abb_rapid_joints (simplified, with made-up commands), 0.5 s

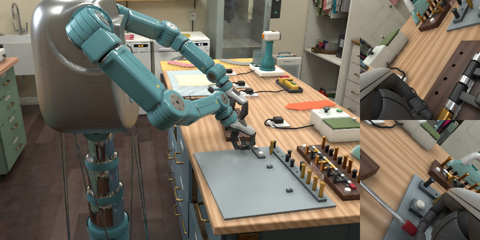R joints 42 14 -66 73 8 -65 67, 524 -80 18, 0 0 -100, 99 -10 0, 0, tips 17 41 106, 19 51 108, 7 45 63. L joints 70 32 -107 63 -114 20 -154, 574 201 34, 2 -1 -100, -90 43 -2, 0, tips 12 -43 123, 21 -50 125, 4 -51 125. Torso joints 468. Base. Camera 172 -1263 632, 9 92 -37, 99 -10 0
T_ROB_R: MoveAbsJ [42.4,13.6,-66.2,72.6,8.0,-65.1,67.5], v10, fine, tool0;
T_ROB_R: g_MoveTo 0.0;
T_ROB_R: Set_thumb [16.7,41.4,105.6];
T_ROB_R: Set_index [19.2,50.6,107.8];
T_ROB_R: Set_middle [6.6,45.0,63.0];
T_ROB_L: MoveAbsJ [70.2,31.6,-106.9,63.1,-113.9,20.0,-153.8], v10, fine, tool0;
T_ROB_L: g_MoveTo 0.0;
T_ROB_L: Set_thumb [11.9,-43.5,123.0];
T_ROB_L: Set_index [20.8,-49.7,124.8];
T_ROB_L: Set_middle [4.3,-51.3,124.7];
Set_torso [468.2];
Set_base [0.0,0.0,0.0];

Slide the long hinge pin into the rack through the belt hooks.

T_ROB_R: MoveAbsJ [43.9,8.1,-66.7,67.6,7.3,-64.8,66.8], v80, fine, tool0;
T_ROB_R: g_MoveTo 0.4;
T_ROB_R: Set_thumb [20.2,53.6,97.5];
T_ROB_R: Set_index [22.7,38.7,98.7];
T_ROB_R: Set_middle [6.6,45.0,62.9];
T_ROB_L: MoveAbsJ [68.7,30.6,-107.8,60.8,-111.8,19.1,-155.9], v30, fine, tool0;
T_ROB_L: Set_thumb [15.5,-46.6,122.4];
T_ROB_L: Set_index [20.4,-46.5,123.5];
T_ROB_L: Set_middle [4.5,-48.7,123.9];
Set_base [-0.1,0.1,0.0];
